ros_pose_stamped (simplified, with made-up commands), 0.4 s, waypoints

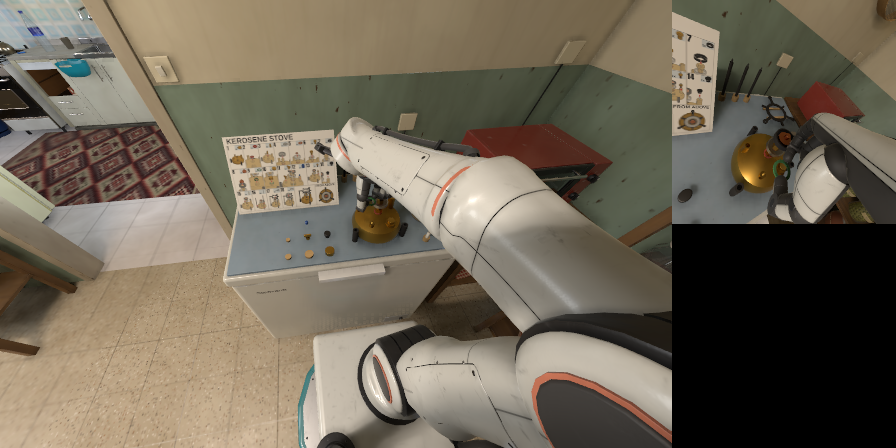R 491 -31 221, 0 1 -100, 67 -75 -1, 15, tips 25 40 154, 25 90 157, 9 64 92, -15 60 82, -31 59 74. Base. Head -8 50. Camera 16 146 708, 64 -9 -77, -14 -99 0
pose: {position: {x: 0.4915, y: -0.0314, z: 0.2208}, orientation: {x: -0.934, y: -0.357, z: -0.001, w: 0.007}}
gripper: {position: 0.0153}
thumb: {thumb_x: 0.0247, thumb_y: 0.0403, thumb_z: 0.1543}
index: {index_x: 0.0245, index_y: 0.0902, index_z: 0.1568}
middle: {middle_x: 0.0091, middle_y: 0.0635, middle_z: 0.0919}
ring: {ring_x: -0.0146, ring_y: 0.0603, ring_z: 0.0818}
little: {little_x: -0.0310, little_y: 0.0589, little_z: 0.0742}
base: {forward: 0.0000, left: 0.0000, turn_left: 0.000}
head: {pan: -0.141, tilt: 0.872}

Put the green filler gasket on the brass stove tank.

pose: {position: {x: 0.5049, y: -0.1133, z: 0.2092}, orientation: {x: -0.934, y: -0.356, z: 0.002, w: 0.003}}
gripper: {position: 0.0000}
thumb: {thumb_x: 0.0249, thumb_y: 0.0443, thumb_z: 0.1533}
index: {index_x: 0.0256, index_y: 0.0863, index_z: 0.1550}
middle: {middle_x: 0.0091, middle_y: 0.0632, middle_z: 0.0921}
ring: {ring_x: -0.0144, ring_y: 0.0598, ring_z: 0.0819}
little: {little_x: -0.0305, little_y: 0.0588, little_z: 0.0741}
base: {forward: 0.0000, left: 0.0001, turn_left: 0.000}
